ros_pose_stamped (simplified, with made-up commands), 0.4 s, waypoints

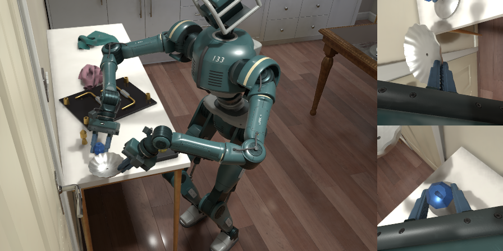R 589 -80 74, 53 36 -77, 56 -83 -1, 42. L 601 100 126, 44 -50 -74, -49 56 -67, 4. Base. Camera 1119 964 1066, -55 -58 -60, -75 67 4
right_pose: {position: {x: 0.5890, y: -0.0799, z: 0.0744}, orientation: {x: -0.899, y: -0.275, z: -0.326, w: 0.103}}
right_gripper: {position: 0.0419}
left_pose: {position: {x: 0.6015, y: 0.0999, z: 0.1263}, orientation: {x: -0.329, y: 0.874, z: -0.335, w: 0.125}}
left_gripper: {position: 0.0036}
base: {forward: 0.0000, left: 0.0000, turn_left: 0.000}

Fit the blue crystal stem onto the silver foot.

right_pose: {position: {x: 0.5873, y: -0.0803, z: 0.0412}, orientation: {x: -0.895, y: -0.274, z: -0.336, w: 0.107}}
right_gripper: {position: 0.0347}
left_pose: {position: {x: 0.6013, y: 0.0998, z: 0.1271}, orientation: {x: -0.328, y: 0.873, z: -0.336, w: 0.126}}
left_gripper: {position: 0.0000}
